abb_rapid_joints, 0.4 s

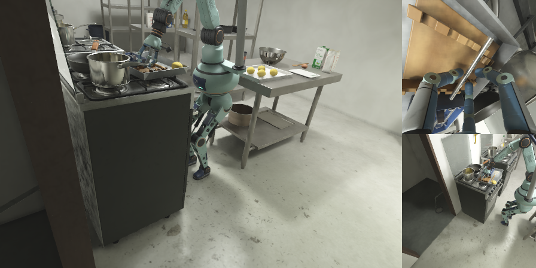R joints -16 15 112 -16 20 22, 512 138 973, 42 7 -90, 90 11 43, 26, tips 0 -21 147, 18 11 146, -18 11 147. Torso joints 246. Base. Camera 1078 1317 1314, -56 -67 -49, -80 60 10
MoveAbsJ [-16.3,14.6,111.7,-15.7,20.3,21.7], vmax, fine, tool0;
g_MoveTo 25.9;
Set_thumb [0.0,-20.6,146.6];
Set_index [18.4,11.0,146.5];
Set_middle [-18.1,10.5,146.5];
Set_torso [246.5];
Set_base [0.0,0.0,0.0];

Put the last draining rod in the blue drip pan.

MoveAbsJ [-16.3,14.9,111.8,-16.0,19.8,22.1], vmax, fine, tool0;
g_MoveTo 19.3;
Set_thumb [0.0,-15.6,146.6];
Set_index [14.4,8.0,146.5];
Set_middle [-14.1,8.5,146.5];
